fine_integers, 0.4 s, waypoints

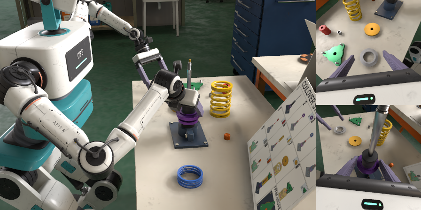R 506 56 106, 20 67 -71, 96 -29 0, 85. L 354 379 53, 49 -37 -79, -60 -80 0, 112. Base. Camera 574 -985 670, -15 87 -46, 99 16 -2
50597,5580,10575,-20508,-15162,-8363,8476,35366,37858,5318,26483,-8872,9076,11200,0,0,0

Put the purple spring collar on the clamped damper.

50614,5526,10194,-21424,-14232,-8759,7500,35358,37859,5320,26484,-8872,9077,11200,-3,0,0
